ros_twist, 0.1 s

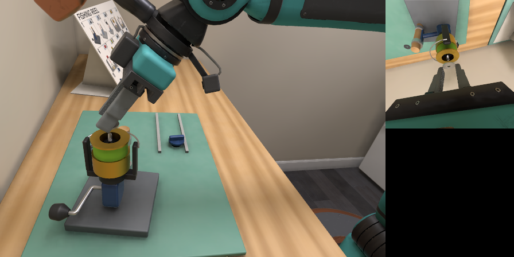R 800 -254 215, 54 -19 -82, 33 94 0, 28. Base. Camera 881 82 408, -49 -70 -52, -85 51 11

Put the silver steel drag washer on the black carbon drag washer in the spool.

twist: {linear: {x: 0.005, y: 0.011, z: -0.046}, angular: {x: 0.00, y: 0.00, z: 0.00}}
gripper: {position: 0.026}
cmd_vel: {linear: {x: 0.000, y: 0.000}, angular: {z: 0.00}}
